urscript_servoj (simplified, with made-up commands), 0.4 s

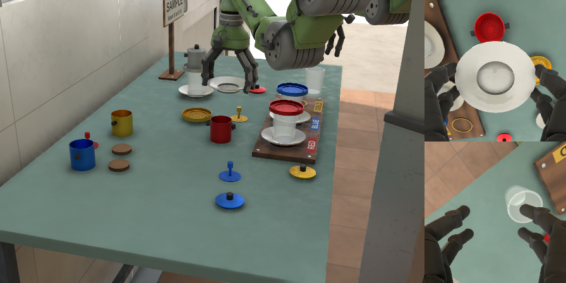R joints 27 -11 55 62 131 134 13, 448 -387 122, 0 1 -100, 0 100 1, 65, tips 19 -41 147, 18 40 147, -18 41 147, -18 -40 147. L joints -20 -21 50 83 120 147 -18, 408 79 133, 0 1 -100, 93 37 0, 99, tips 18 58 148, 18 -57 148, -18 -57 148, -18 57 147. Torso joints 803. Base. Camera -510 994 557, 66 -62 -42, -68 -74 2
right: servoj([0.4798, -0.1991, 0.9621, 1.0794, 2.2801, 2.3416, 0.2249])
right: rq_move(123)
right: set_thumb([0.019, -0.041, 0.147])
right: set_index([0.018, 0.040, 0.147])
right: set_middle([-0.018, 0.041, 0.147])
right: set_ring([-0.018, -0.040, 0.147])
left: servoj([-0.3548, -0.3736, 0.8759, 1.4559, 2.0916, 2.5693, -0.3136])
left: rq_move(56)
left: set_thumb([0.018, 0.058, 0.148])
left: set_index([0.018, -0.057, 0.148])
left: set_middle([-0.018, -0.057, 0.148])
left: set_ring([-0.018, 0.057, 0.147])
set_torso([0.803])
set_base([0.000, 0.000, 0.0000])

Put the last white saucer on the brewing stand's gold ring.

right: servoj([0.4802, -0.1977, 0.9563, 1.0828, 2.2822, 2.3319, 0.2296])
right: rq_move(122)
right: set_middle([-0.018, 0.040, 0.147])
right: set_ring([-0.018, -0.041, 0.147])
left: servoj([-0.5980, -0.1740, 0.8410, 1.3235, 2.0400, 2.6436, -0.1282])
left: rq_move(86)
left: set_thumb([0.018, 0.054, 0.148])
left: set_index([0.018, -0.050, 0.149])
left: set_middle([-0.018, -0.050, 0.149])
left: set_ring([-0.018, 0.048, 0.148])
set_base([0.000, 0.000, -0.0006])
